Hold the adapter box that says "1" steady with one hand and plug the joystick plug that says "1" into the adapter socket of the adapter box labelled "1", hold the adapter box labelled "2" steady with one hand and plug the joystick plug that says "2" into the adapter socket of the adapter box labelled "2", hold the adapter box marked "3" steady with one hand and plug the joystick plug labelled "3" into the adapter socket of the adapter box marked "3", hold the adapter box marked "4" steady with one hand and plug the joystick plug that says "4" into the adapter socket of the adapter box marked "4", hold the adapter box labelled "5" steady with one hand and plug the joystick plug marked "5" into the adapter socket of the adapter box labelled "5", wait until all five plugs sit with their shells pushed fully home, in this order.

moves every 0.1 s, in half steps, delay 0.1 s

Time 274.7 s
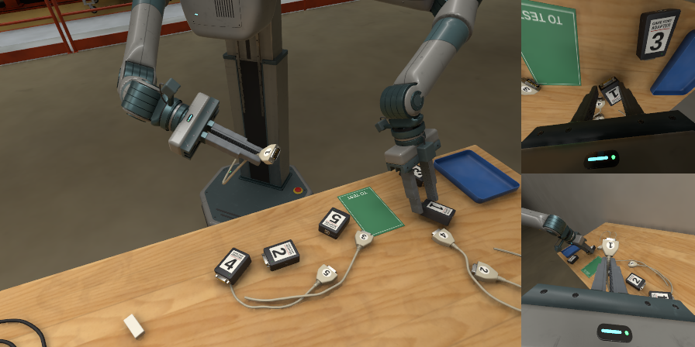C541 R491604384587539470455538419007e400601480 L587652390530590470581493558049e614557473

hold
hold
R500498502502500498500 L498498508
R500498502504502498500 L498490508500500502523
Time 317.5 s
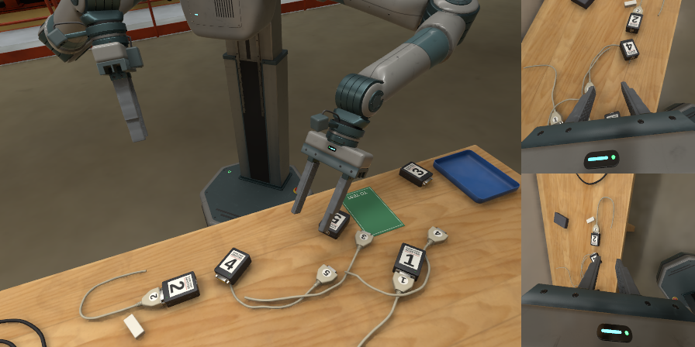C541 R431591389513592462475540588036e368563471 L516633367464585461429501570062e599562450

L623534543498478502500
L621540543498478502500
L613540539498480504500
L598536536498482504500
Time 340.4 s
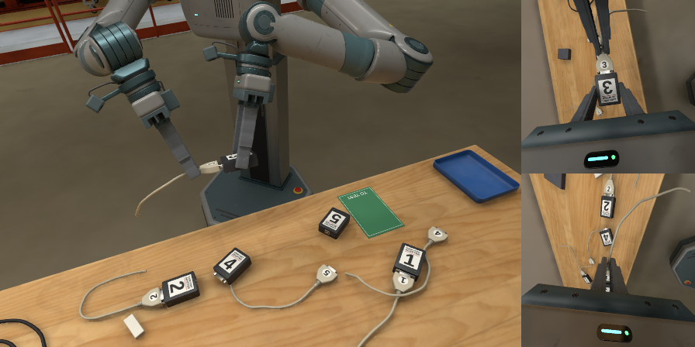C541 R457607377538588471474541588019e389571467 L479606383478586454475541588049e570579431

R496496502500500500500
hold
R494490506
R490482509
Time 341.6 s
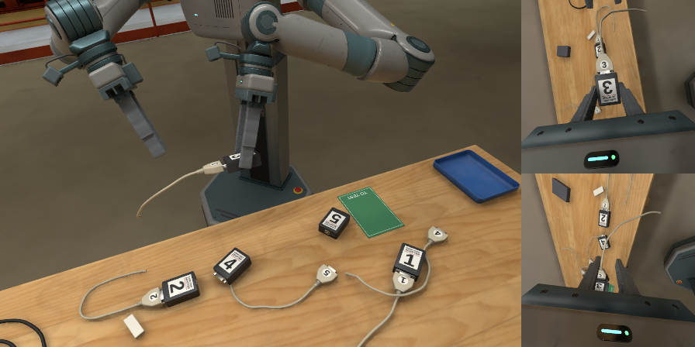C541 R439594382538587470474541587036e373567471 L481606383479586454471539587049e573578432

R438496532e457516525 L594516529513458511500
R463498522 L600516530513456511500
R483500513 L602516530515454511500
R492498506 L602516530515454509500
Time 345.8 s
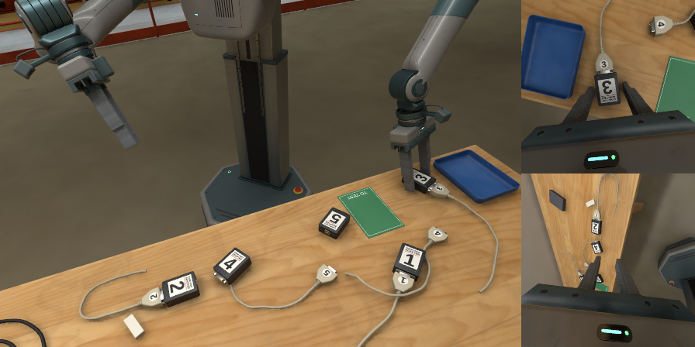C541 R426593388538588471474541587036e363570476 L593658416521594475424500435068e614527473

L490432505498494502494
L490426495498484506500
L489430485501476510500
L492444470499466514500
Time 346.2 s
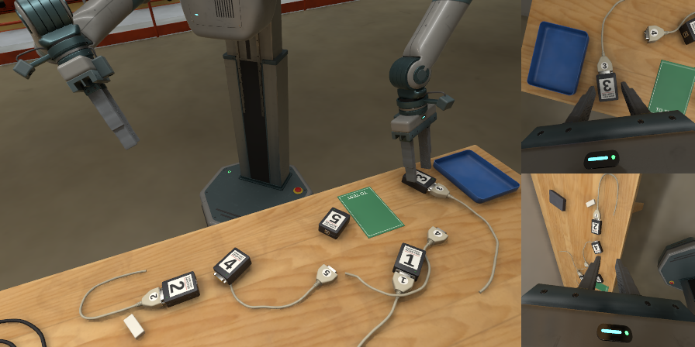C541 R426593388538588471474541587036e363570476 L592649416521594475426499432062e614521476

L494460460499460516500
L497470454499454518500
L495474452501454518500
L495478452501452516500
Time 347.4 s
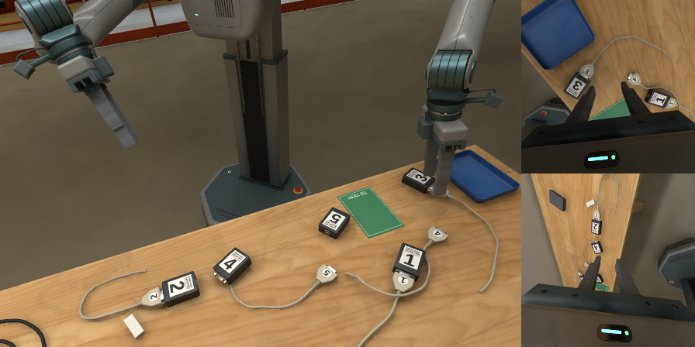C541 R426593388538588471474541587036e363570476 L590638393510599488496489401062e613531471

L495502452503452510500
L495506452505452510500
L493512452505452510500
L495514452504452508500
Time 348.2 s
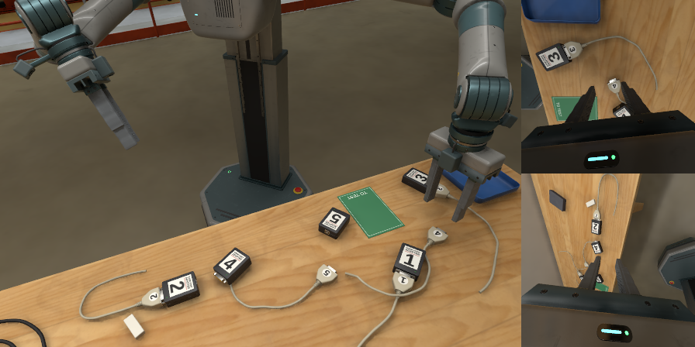C541 R426593388538588471474541587036e363570476 L589642376502600498551497414062e606550458

L497506480502480502500
L497502490500488500500
hold
hold
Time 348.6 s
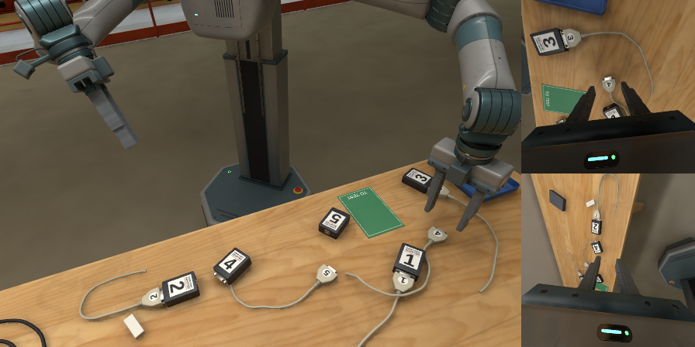C541 R426593388538588471474541587036e363570476 L589644372500600500563500422062e603556454

hold
L500506502
L500518504
L500538504
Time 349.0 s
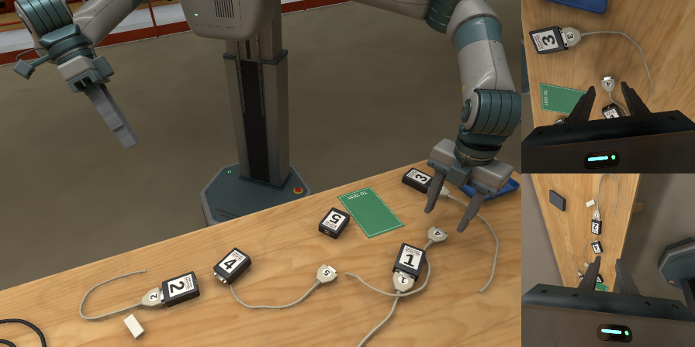C541 R426593388538588471474541587036e363570476 L589644372500600500563500423062e603556454

L500554502
L500562502
L500560502
L498544504
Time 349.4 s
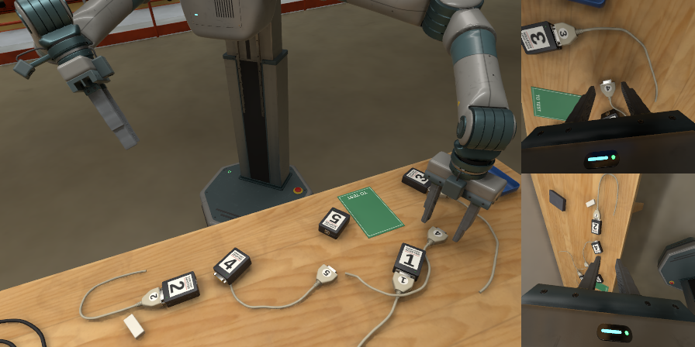C541 R426593388538588471474541587036e363570476 L589653372500600500563500423062e601560453

L500526502
L500512504
hold
hold
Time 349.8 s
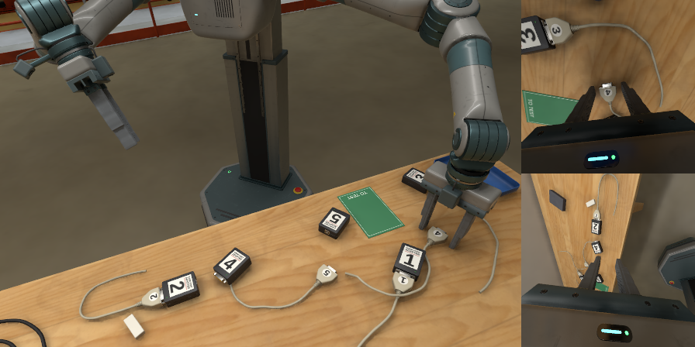C541 R426593388538588471474541587036e363570476 L589658372500600500563500423062e600563452

L498496502500500500460
L498496502500500500460
L498496502500500500460
L500496502500500500490
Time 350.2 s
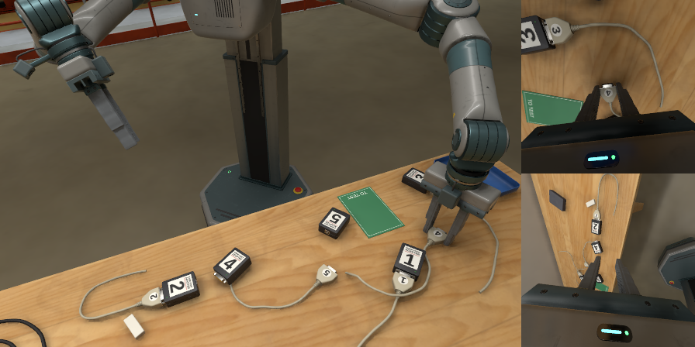C541 R426593388538588471474541587036e363570476 L589659372500600500563500423038e600563452

R498498502500500500494 L500496502500500500490
R498498502498500498500 L500488502498500500490
R498500502498498494500 L498478504
R496502502495496490500 L500456504
R494504502493496484500 L498436504
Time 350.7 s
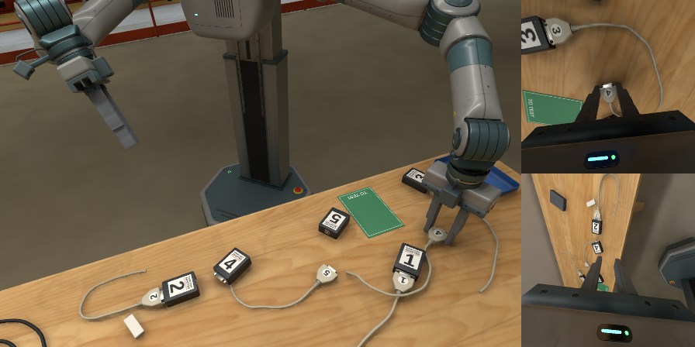C541 R426594388539587470474542587030e363570476 L589658372500600500563500423038e600562452

R490506501491494481500 L494418502500504502500
R488508501489494477500 L486410503500508506500
R488510501488494475500 L472410502499516510500
R488510501486494473500 L460414502495522516500
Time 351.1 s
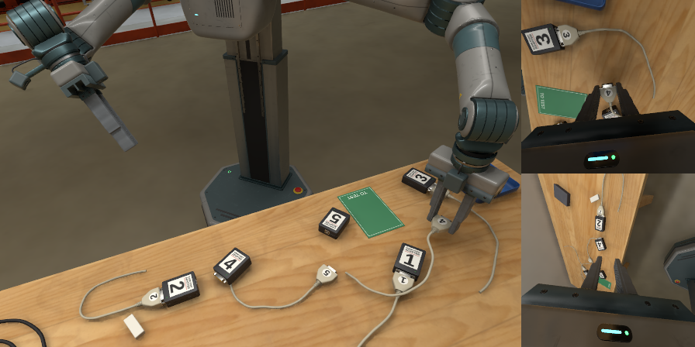C541 R425595387549581468476548584030e360576479 L588646372499600499562500421038e603557454

R488508499486494473500 L446422503493530520500
R490508499486492473500 L438426504491534525500
R490508501488492473500 L430430502489538525500
R488508501488494473500 L426432502487538525500
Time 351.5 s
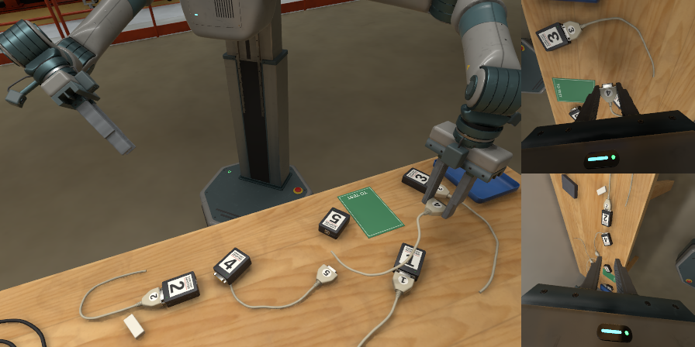C541 R423597387562570465480557580030e357584484 L581633372489599497549503413038e605551456

R488508501488494473500 L412438501485538525500
R488506501486494473500 L400442502485538525500
R488506501486494473500 L384450503485536523500
R488506501486494473500 L370456504483534523500
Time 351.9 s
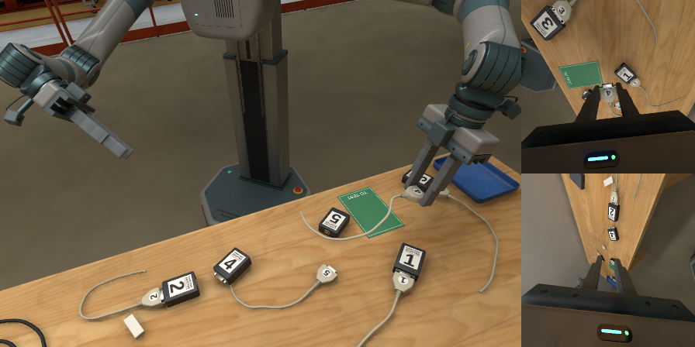C541 R422598386573558463487565575030e357591489 L567623371475597494529501404038e606548458

R488506501486494473500 L360460504483532523500
R488504501486494473500 L356462504481532521500
R490504503486494473500 L354462505481532521500
R490502503486494473500 L354462505479532521500e474528469
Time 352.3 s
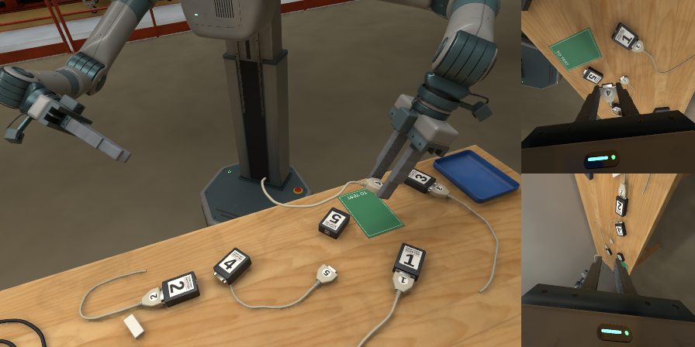C541 R420600386582543462495571570030e358598492 L545617371462592491510494401038e605551456

R490504503486494473500 L354464505479530521500
R490502503486494473500 L354464505477530521500
R488502503486494473500 L354468505475530521500
R488502503486496473500 L354472505473530522500
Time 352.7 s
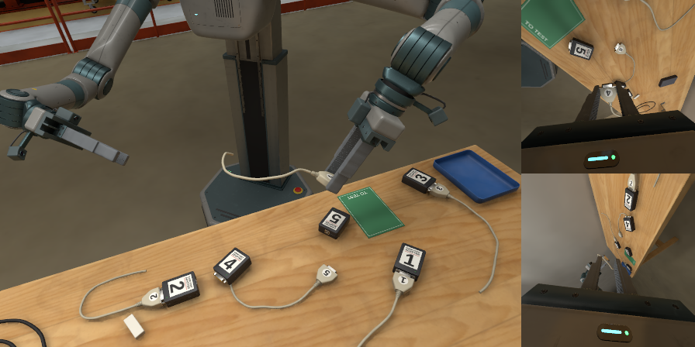C541 R418600386589527463504577564030e361602494 L521611371450586488493482402038e601555451

R488502503486496473500 L354478505471530522500
R488504503488496475500 L352482505471530522500
R486502503486494475500 L352484505469530522500
R488500503486494473500 L352484503467530522500
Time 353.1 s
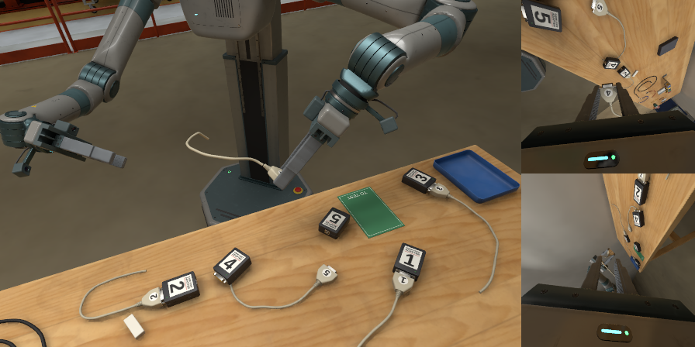C541 R416601386593510464514580559030e365605494 L497608371438577485479466408038e594563445

R488500503486496473500 L352486505465528522500
R490500503488496475500 L352486505463526522500
R496500500489496479500 L352484505463524522500
R504496500491496483500 L354484505463524520500
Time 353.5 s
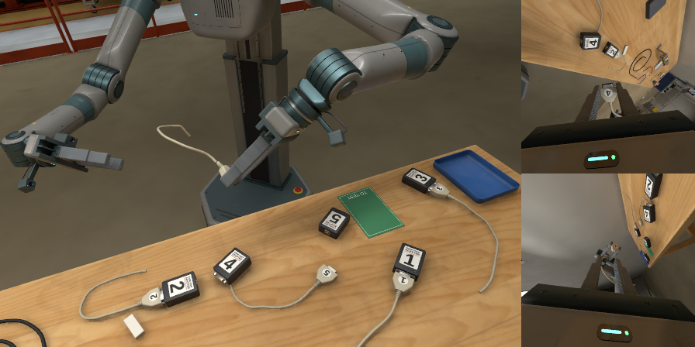C541 R414602386594493467525581554030e370605491 L472606371427566483470447421038e584573439

R520494495493498488500 L354486505463522520500
R530492492 L360488504463520518500
R536492492498500496500 L376492503469516516500
R536490494 L396496502475512514500
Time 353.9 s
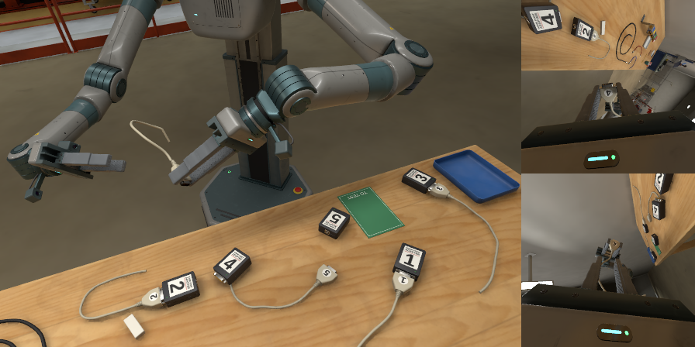C541 R416602384594484469531581551030e373603488 L448604371418554481467428439038e571583433

R528492496 L426500502
R520494497 L454502501490504505500
L478502501
hold
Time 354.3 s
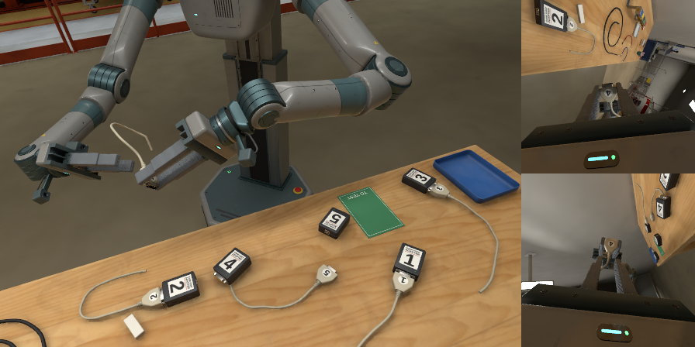C541 R421601383593483469531581550030e376603487 L434604371414547480469420449038e561589431

L496498502
hold
hold
hold
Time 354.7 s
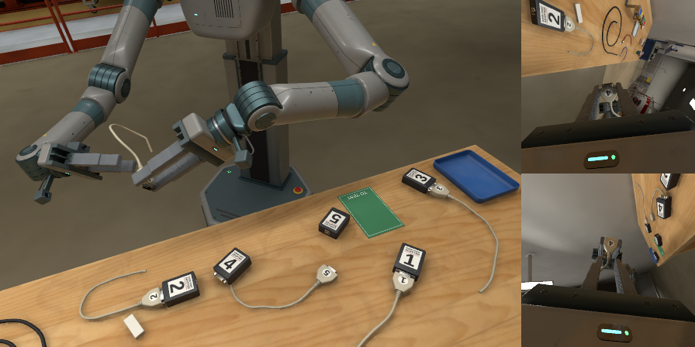C541 R422601382593483469531581550030e377603487 L433605370414546480468419450038e560589431

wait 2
R504496504
R510494501
R520492499502500500500
R530490496502502500500
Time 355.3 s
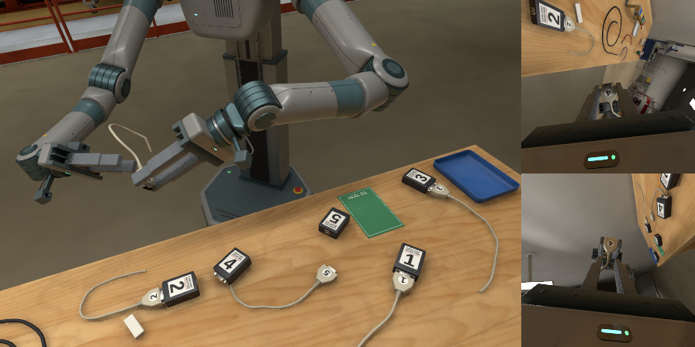C541 R422601382593483469531581550030e377603487 L433605370414546480468420450038e560589431

R538490496
R540490496502502502500
R536490494
R530490494
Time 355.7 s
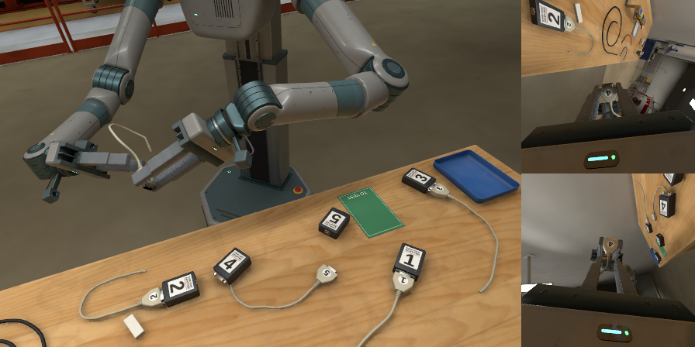C541 R428600381593484468532580551030e379605487 L433605370414546480468420450038e560589431

R520492497500502500500
R512494499
hold
R502496504
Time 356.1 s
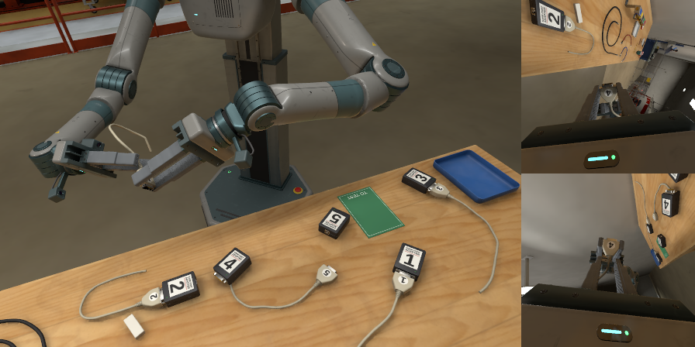C541 R432599380593485467531580551030e381605487 L433605370414546480468420450038e560589431

hold
R500496504500500500470
hold
hold
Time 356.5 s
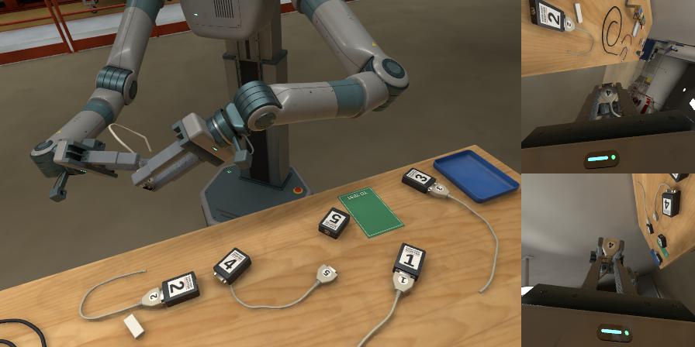C541 R433599380593484467532580551015e381605487 L433605370414546480468420450038e560589431

hold
hold
hold
hold
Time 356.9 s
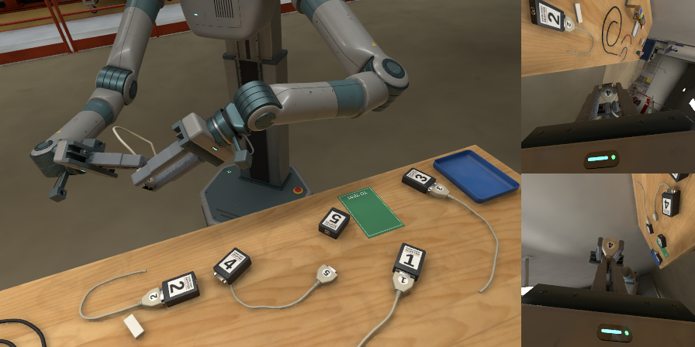C541 R433599380593485467531580551007e381605487 L433604370414546480469420450038e560589431

hold
hold
hold
hold
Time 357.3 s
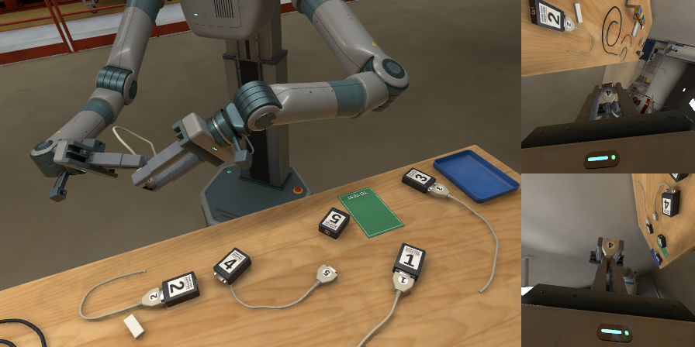C541 R433599380593485467531580551007e381605487 L433604370414546480469420450038e560589431

hold
hold
hold
hold
L498498504500500500524
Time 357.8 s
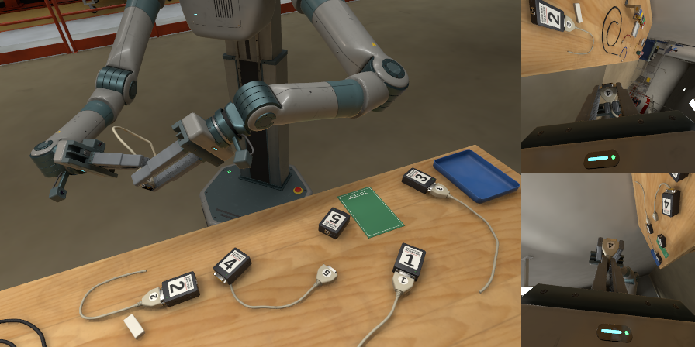C541 R433599380593485467531580551007e381605487 L433604370414546480469420450038e560589431

hold
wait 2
L500496504
L506494506
L516488507
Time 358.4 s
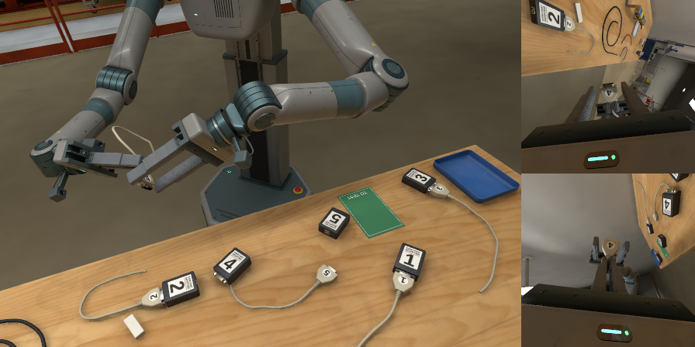C541 R432599380593485467532580551007e381605487 L433605370414546480469420449062e560589431

L535480508
L554472507
L574470504498500498500
L584470503494502496510
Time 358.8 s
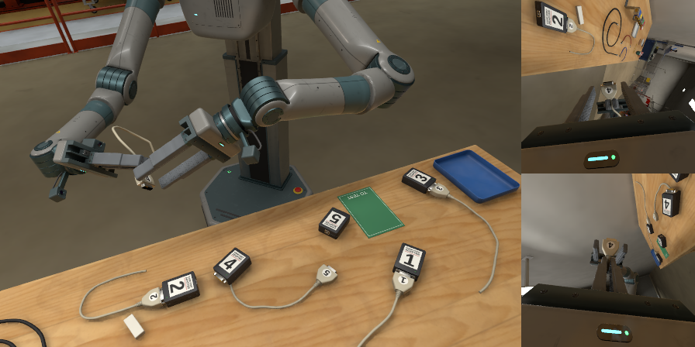C541 R432599380593484467532580551007e381605487 L437602371414546480469420449062e565587432

Re510494491 L582482497487504491500
R498498504498500500500 L570498496481508485500
R498500504494502504500 L550518495475510479500
R498500504487504511500 L536530494469512476500
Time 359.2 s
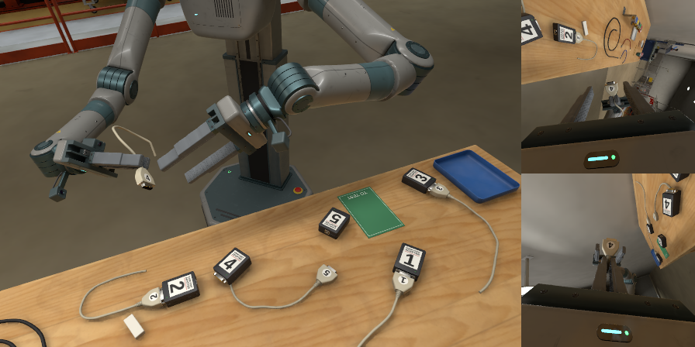C541 R433598380593484467531580551007e382605487 L451599371415549478464418455072e575582436

R498500502479506517500 L524538495464514472500
R500500502471506524500 L522542495464516470500
R500502502468508528500 L520542495464516468500
R500502502464508532500 L520542495466516468500
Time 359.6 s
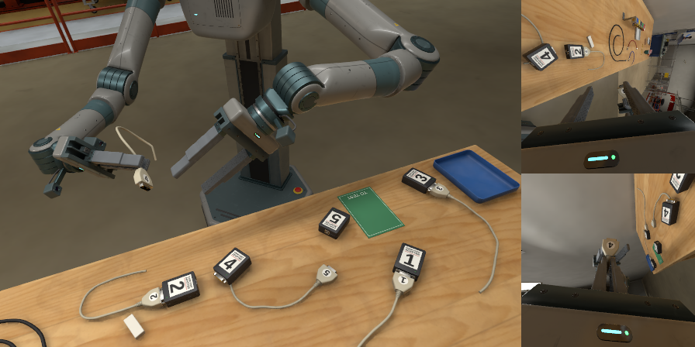C541 R432599380593489466526587542007e381606487 L456605369422557475449418474072e577580436

R498502504464506532500 L518542497466518468500
R498502504464506532500 L518542497468518468500
R498502502464504532500 L520542495468520468500
R498502502464504534500 L520542495468520466500
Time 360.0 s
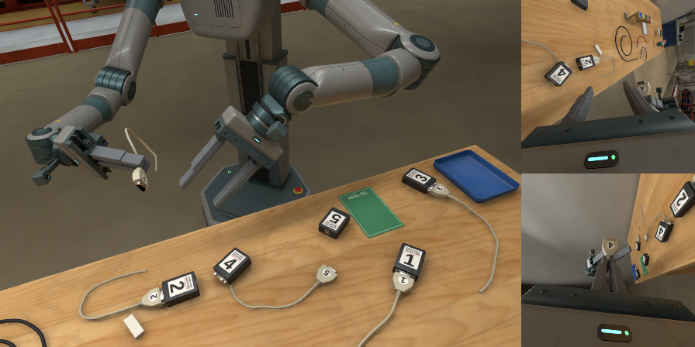C541 R432600379593499463510597522007e379607489 L460613368430565471433426495072e576579436

R498502502462502534500 L520542495470522466500e491492490
R500502502462500534500 L520542497472522466500
R498502502464500532500 L522540497474524465500
R498502502464498534500 L522542497474524465500
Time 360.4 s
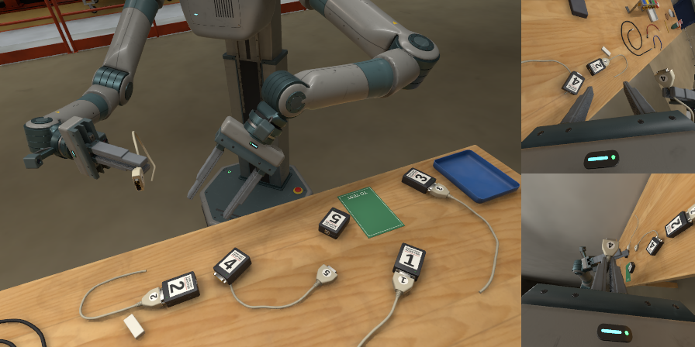C541 R432601379592509461491600501007e376607490 L463620367440572467421441516072e575578434

R498502504464498534500 L522542495474524465500
R498502504464496534500 L520540495476524465500
R498502504466496534500e494492494 L520540495478526463500
R496502502466494534500 L520540497478526463500
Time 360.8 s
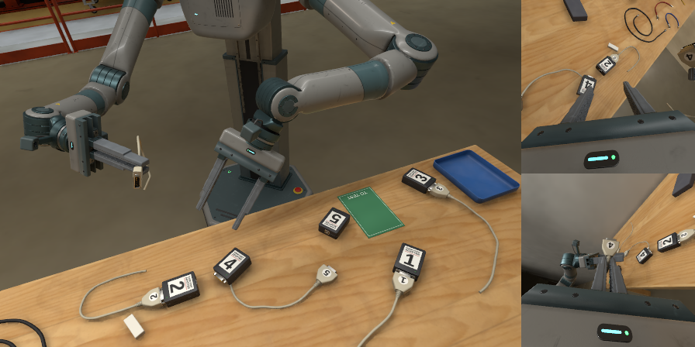C541 R432602379590518459472594480007e374606490 L467628366450578464415461534072e574578433

R496502502466494536500 L522542497480526463500
R496502502466492536500 L522540497480528463500
R498502502466490536500 L520540497482528463500
R498500502468490534500 L520540497484528463500
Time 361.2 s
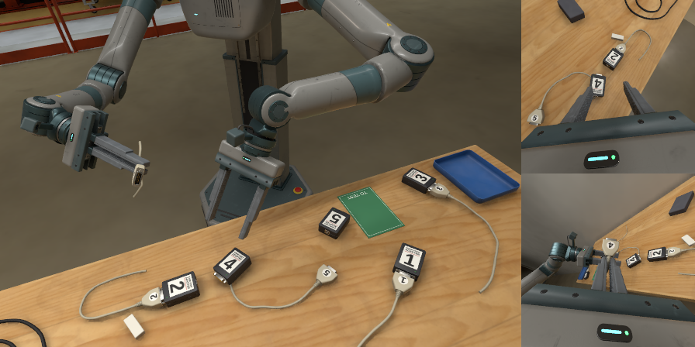C541 R432602379586528458455581462007e372605490 L470635365461583461415484551072e571578432

R498500502470490532500 L520536497486526465500
R496502502474490530500 L518530497488522469500
R496500504479492521500 L514522499491518477500
R498500504485494515500 L508516502493512484500
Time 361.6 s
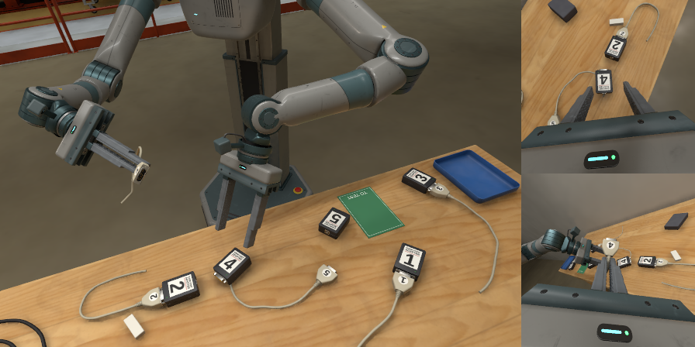C541 R432603379583536457444563446007e369602489 L473641364472587459423506564072e568579430

L506508502497508490500
R500496504496498504500 L502502502
hold
hold
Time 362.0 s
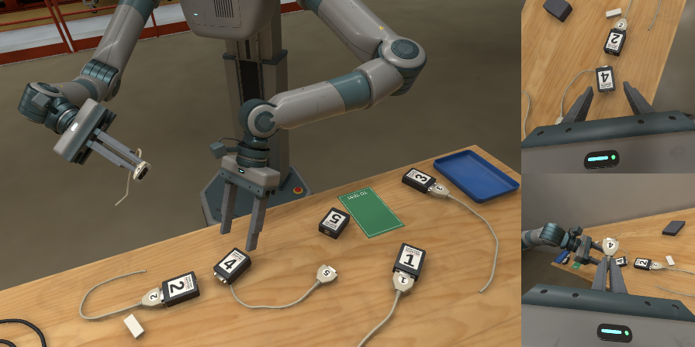C541 R432603379581539457442555440007e369602489 L475644363476588458428513568072e567579429

hold
hold
L498504498498498500500
L496514492
L493530484
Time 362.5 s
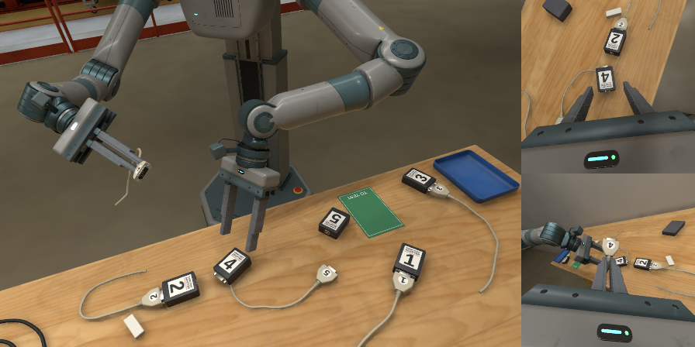C541 R432603379581540457442555440007e368601489 L475644363476588458428513568072e567579429

L493544476498500498500
L490550475
L491548477498500496500
L493534482498498498500
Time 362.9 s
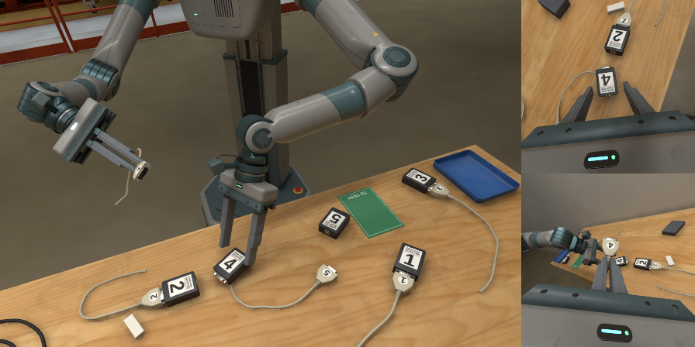C541 R431603379581540457442555440007e368601489 L474652359477588458428514568072e563582429

L493520490
hold
hold
hold
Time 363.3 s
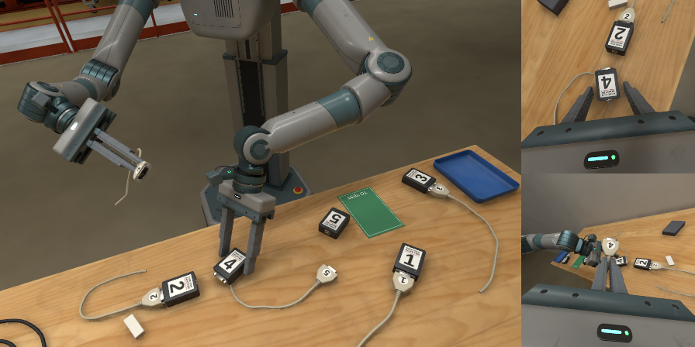C541 R432603379581540457442555440007e369601489 L473656357478588457427515567072e561585428

R498498502 L500496502500500500460
L500496502500500500460
L500496502500500500460
L498496502500500500490
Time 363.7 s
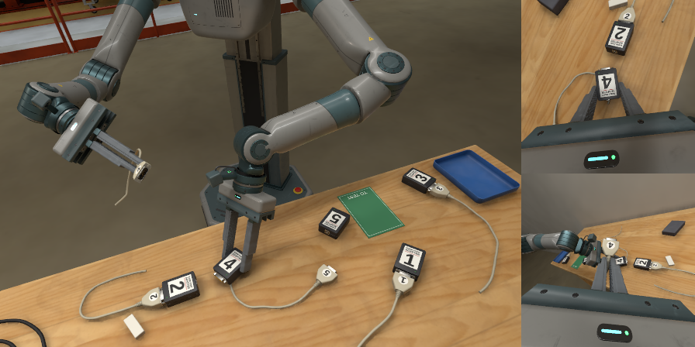C541 R431603379581540457442555440007e369601489 L473656357478588457427515567049e561585428

L498496502500500500490
L498496502500500500490
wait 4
R500498504498500502500 L500492504
R502498504494498506500 L500484504
R506500506489494513500 L500470502e502484492
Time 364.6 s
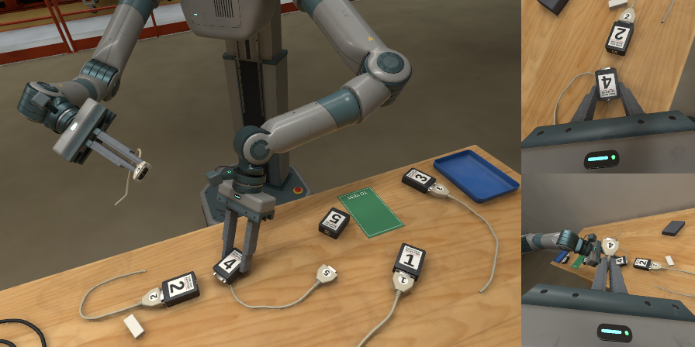C541 R432603379581540457441555440007e369601489 L473655357478588457427515567049e560585428

R508500506483492519500 L500454502498502500500
R512500505477488525500 L500434504498508498500
R512500505474486530500 L502418508498514498500
R514500505474484534500 L503400510498522498500
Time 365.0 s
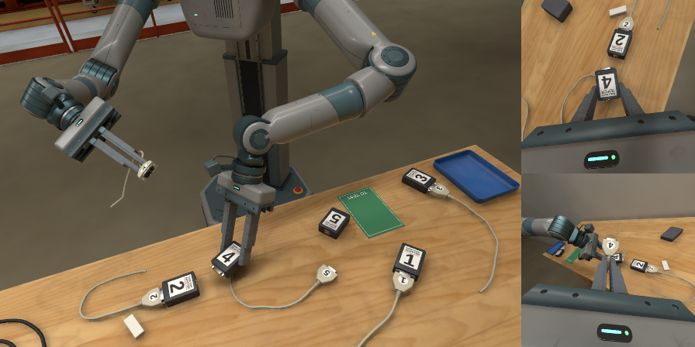C541 R433604379579544457439541432007e368601489 L473648357477587457429516569049e562581427

R514502505474484534500 L505392514496528498500
R514502505474482534500e505482486 L509386517496534498500
R514502505474480534500 L511390521494538496500
R514500505474480534500 L516398527494538498500
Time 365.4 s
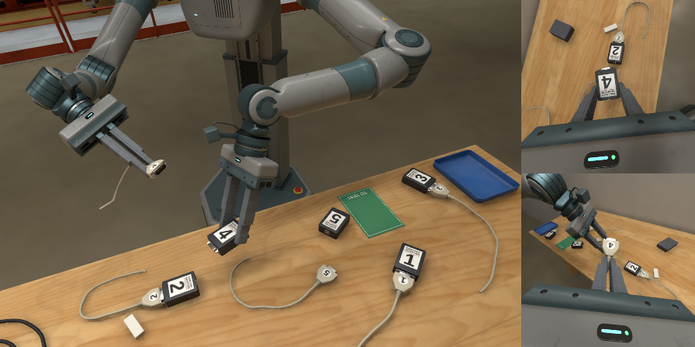C541 R436605379573552457441519422007e367598487 L474630359472587459441518579049e567573427

R514502505474480536500 L518408531492540498500
R514502507476480533500 L522416533492540498500
R514500507476478533500 L522424535490540499500
R512500507478476533500 L524436535490540499500
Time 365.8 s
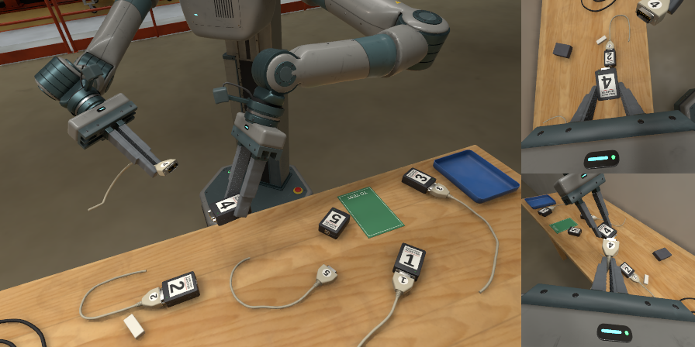C541 R438605380567560457449495414007e367595485 L477616363464585462461523589049e575565429

R512502505478476533500 L524450537488540499500
R512502505480476533500 L524464537488540501500
R514500505480476533500 L524474535488540501500
R516500507482474533500 L524482535488538501500
